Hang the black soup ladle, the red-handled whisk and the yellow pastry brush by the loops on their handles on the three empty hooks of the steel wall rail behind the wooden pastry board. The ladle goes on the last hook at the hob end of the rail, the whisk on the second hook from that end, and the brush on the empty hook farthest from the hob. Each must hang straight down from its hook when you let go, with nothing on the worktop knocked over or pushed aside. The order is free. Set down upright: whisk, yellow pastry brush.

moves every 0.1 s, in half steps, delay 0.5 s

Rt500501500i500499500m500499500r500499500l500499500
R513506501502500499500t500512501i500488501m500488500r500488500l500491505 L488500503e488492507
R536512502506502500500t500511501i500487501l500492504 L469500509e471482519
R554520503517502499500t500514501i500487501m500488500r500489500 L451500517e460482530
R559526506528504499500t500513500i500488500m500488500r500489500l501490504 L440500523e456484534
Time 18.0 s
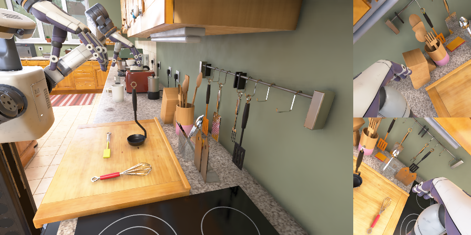C522 R438514373500600500596500528096t515488623i521606624m504606625r487607622l472604602e366510314 L441524474500600500404500472096t515512623i521394624m504394625r487393622l472396602e383505537

R557530506536504498500t500513500i500489500m500488500r500488500l500487502 L437500526e446482538
R551532509540506498500t500511500i500490500m500488500r500488500l500489501 L439498530e446484538
R546534511543504499500t500505500i500499500m500499500r500494500l500495500 L443498535e452496540
R541534515541504500500t501514498i500494499m500497499r500495500l500499499 L448500541
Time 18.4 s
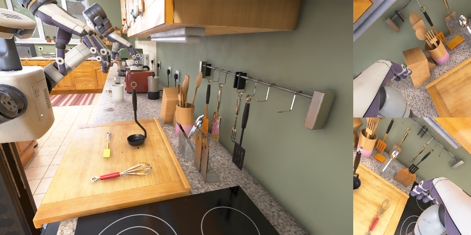C522 R443516373500600505596498527078t515500624i521592626m504594625r488595622l472595607e369511314 L436524476500600500404500472096t515512623i521394624m504394625r487393622l472396602e378503540

R538536519542504502500t500502500i500497500m500498500l500499500 L459500546
R535538522541502504500t501511498i500491499m500493499r500498500 L470500543
R533540523542500506500t499495500i500501500m500497500 L483500531
R529540522542500506500t500496500i500502500
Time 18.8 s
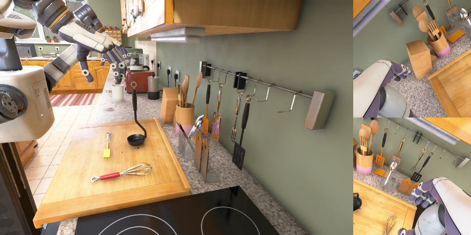C522 R454522376501595531597491523052t515514624i521580626m504581625r488581622l473582609e375522310 L424524482500600500404500472096t515512623i521394624m504394625r487393622l472396602e368500548

R525540524542500506500t499493501 L501500502
R522540527541498509500t500497501 L502500499
R520540531539498510500
R517538534540496511500
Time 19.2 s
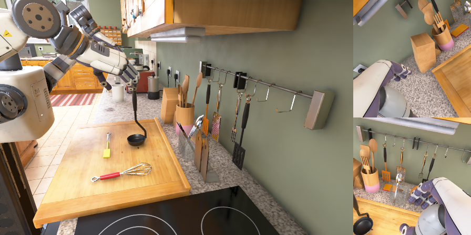C522 R461529381499582557598488519039t516522623i521574625m504577625r488579622l473581609e380537308 L417524490500600500404500472096t515512623i521394624m504394625r487393622l472396602e362503555

R515538535540496511500
R512536534540494513500
R508534535540492513500e513574521
R507532536539490514500e511568521
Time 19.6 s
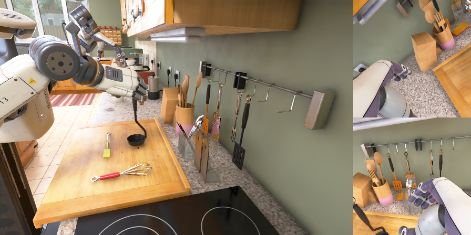C522 R466536387495563577598489516048t515515624i521578625m504578625r488579622l473581609e386555308 L417524490500600500404500472096t515512623i521394624m504394625r487393622l472396602e361503555

R506532539537490515500
R504530540537490515500
R500526541537488515500
R496522543532488515500
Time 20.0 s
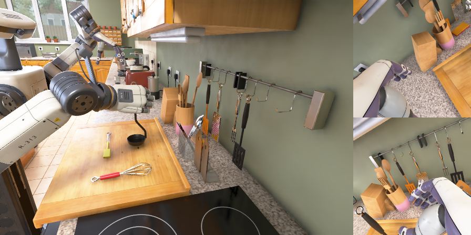C522 R468543395487538591598493517048t515515624i521578625m504578625r488579622l473581609e389571312 L417524490500600500404500472096t515512623i521394624m504394625r487393622l472396602e362503555

R493518546524490511500
R492512547514494507500
R491508536505498502500
R494502518
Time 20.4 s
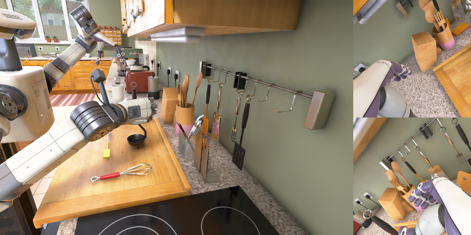C522 R468547403477513596597498524048t515515624i521578625m504578625r488579622l473581609e391584318 L417524490500600500404500472096t515512623i521394624m504394625r487393622l472396602e362503555

hold
hold
hold
R493502520t500505500i500495500m500496500r500495500l500496500
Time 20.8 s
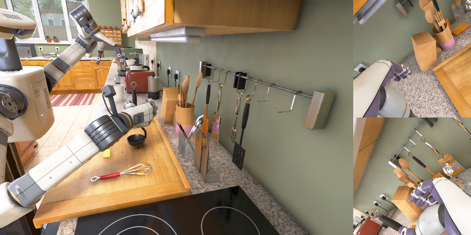C522 R466550411472500596596500528048t515515624i521578625m504578625r488579622l473581609e394591322 L417524490500600500404500472096t515512623i521394624m504394625r487393622l472396602e361503555

R487504540
R480504561t500505500i500495500m500496500r500495500l500496500
R480502565t500505500i500495500m500496500r500495500l500496500
R483500557t500504500i500495500m500496500r500495500l500496500e516486502
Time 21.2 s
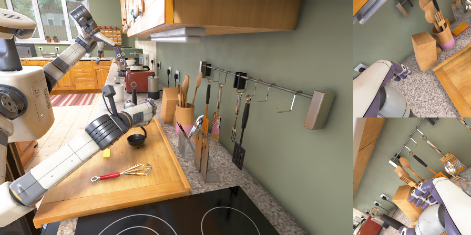C522 R466550412472500596596500528048t515515624i521578625m504578625r488579622l473581609e394591322 L417524490500600500404500472096t515512623i521394624m504394625r487393622l472396602e362503555

R487500540t500504500i500495500m500496500r500495500l500496500
R493500520t500505500i500495500m500496500r500495500l500495500
Ri500495500m500496500r500495500l500495500
R500500500t500505500i500495500m500496501r500495500l500495500
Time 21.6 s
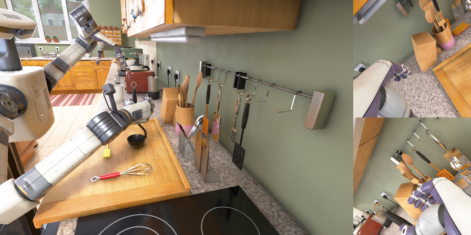C522 R463550422472500596596500528037t515521625i521572625m504573625r488573622l473576609e396591323 L417524490500600500404500472096t515512623i521394624m504394625r487393622l472396602e362503555

Rt500505500i500495500m500496501r500494500l500495500
Rt500505500i500495500m500495500r500494500l500495500
Rt500505500i500495500m500494500r500494500l500495500
Rt500505500i500495500m500494500r500494500l500494500
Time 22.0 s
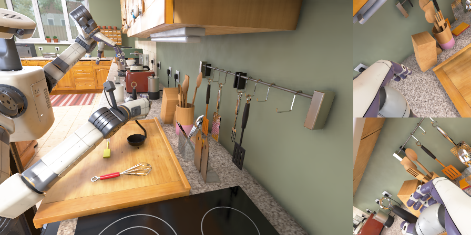C522 R461550427472500596596500528026t515526625i521566625m504568625r488566622l472570609e398589324 L417524490500600500404500472096t515512623i521394624m504394625r487393622l472396602e362503555

Rt500501500i500499500m500495500r500494500l500494500
Rm500494499r500499499l500494500
Rm500494499l500494500
Rt500506499i500498500m500499500r500498499
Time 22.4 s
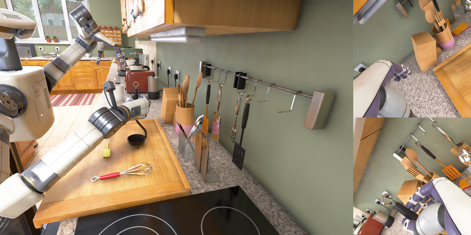C522 R461550427472500596596500528015t515531625i521560626m504562625r488559622l472564609e398589324 L417524490500600500404500472096t515512623i521394624m504394625r487393622l472396602e362503555

Rt500511497i500496499m500499499r500499500
Rt500512497i500495499
Rm500497498r500498499l500499500
hold
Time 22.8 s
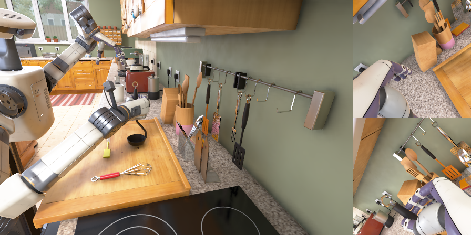C522 R461550427472500596596500528013t515529625i521559626m504557626r487557622l472556609e398589324 L417524490500600500404500472096t515512623i521394624m504394625r487393622l472396602e362503555

hold
R500482500
R500464500
R500444500
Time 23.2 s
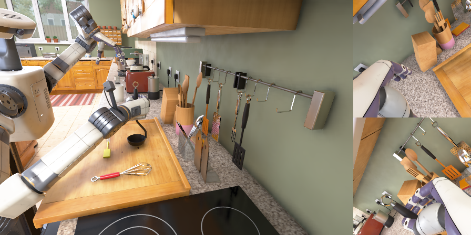C522 R461550427472500596596500528012t515532625i521558626m504558626r487557622l472554609e398589324 L417524490500600500404500472096t515512623i521394624m504394625r487393622l472396602e362503555

R500438500
R500442500
R500456500
R500478500
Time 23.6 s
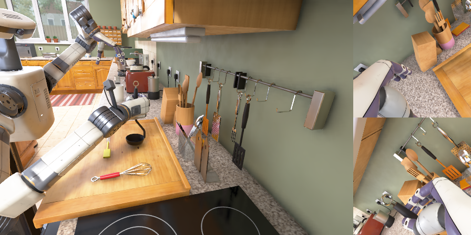C522 R461547427472500596596500528011t515532625i521558626m504558625r487557622l472553609e399587323 L417524490500600500404500472096t515512623i521394624m504394625r487393622l472396602e362503555

hold
hold
B500499500
B500491500
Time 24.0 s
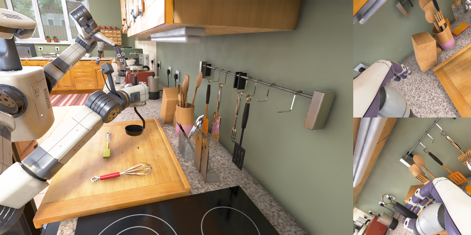C522 R461537428472500596596500528011t515532625i521558626m504558625r487557622l472553609e403582323 L417524490500600500404500472096t515512623i521394624m504394625r487393622l472396602e362503555

B500477500
R502500495i499494498 B500467500
B500469500
B500483500
hold
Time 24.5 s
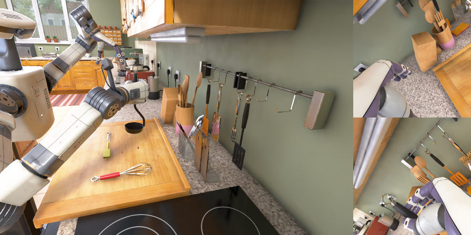C522 R461535427472500596596500528011t515532625i521558626m504558625r487557622l472553609e404581322 L417524490500600500404500472096t515512623i521394624m504394625r487393622l472396602e362503554

hold
hold
hold
hold
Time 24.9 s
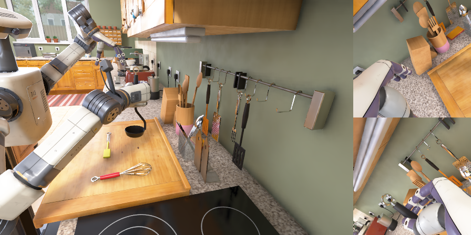C522 R465536414472499596596500528011t515532625i521558626m504558625r487556621l472553609e407581312 L421524477500600501404500472096t515512623i521394624m504394625r487393622l472396602e365503543

hold
hold
hold
hold
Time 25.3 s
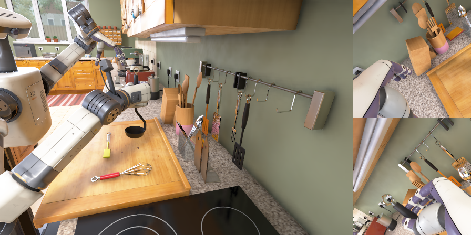C522 R464535418472501596596500528011t515531625i520558626m504558625r487556621l472553609e407581312 L420524480500600499404500472096t515512623i521394624m504394625r487393622l472396602e365503544

hold
R509500475
R517500452499502503500
R526500424495506509500
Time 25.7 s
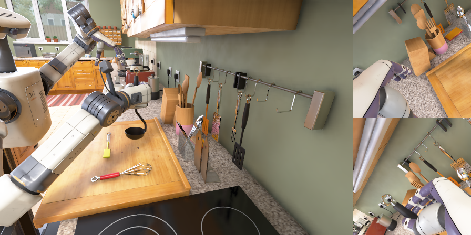C522 R464535416472500596596500528011t515531625i520558626m504558625r487556621l472553609e407581312 L421524479500600500404500472096t515512623i521394624m504394625r487393622l472396602e365503544

R533498408489510515500
R538498399483516522500
R536498405480520526500
R536498411479522526500
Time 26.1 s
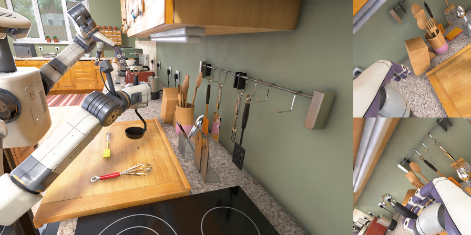C522 R466535413472500596596500528011t515531625i520558626m504558625r487556621l472553609e405582311 L421524479500600500404500472096t515512623i521394624m504394625r487393622l472396602e365503544

R536498415476524525500
R537498417475524524500
R539498418474526522500
R544498419475528517500
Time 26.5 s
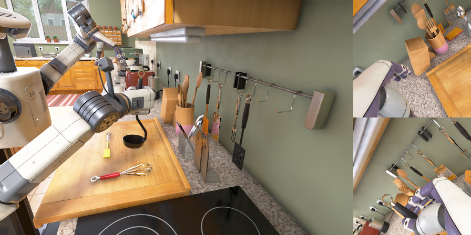C522 R473536396480505598597513519011t515531625i520558626m504558625r487556621l472553609e398572303 L421524479500600500404500472096t515512623i521394624m504394625r487393622l472396602e365503544

R546500420473530514500
R550500423473530509500
R554502427474532506500
R557504435476534499500
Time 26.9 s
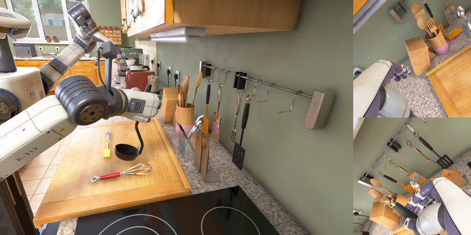C522 R480536379494519598595531500011t515531625i520558626m504558625r487557622l472553609e394560299 L421524479500600500404500472096t515512623i521394624m504394625r487393622l472396602e365503544

R560506442477534492500
R562506452481534486500
R562508461485534480500
R562510472491534473500
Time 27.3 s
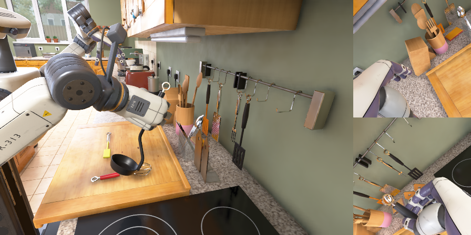C522 R490536362511536593589537475011t515531625i520558626m504558625r487557622l472553609e399559302 L421524479500600500404500472096t515512623i521394624m504394625r487393622l472396602e365503544

R559512480495532472500
R554512488500530470500
R552512493504528468500
R549514499508526466500
